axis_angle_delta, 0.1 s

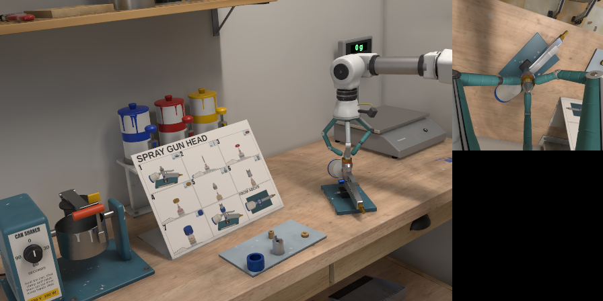R 648 -399 1008, 0 0 -100, 39 92 0, 29, tips 0 -21 167, 18 11 167, -18 10 167. Base. Camera -165 798 1569, 71 -62 -33, -68 -73 -8

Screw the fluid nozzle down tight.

position: 0.0 0.0 0.0; rotation: 0.00 0.00 1.00 35.5; gripper: 3.0; thumb: 0.0 0.1 0.0; index: 0.0 0.0 0.0; middle: 0.0 0.0 0.0
base: 0.0 0.0 0.0
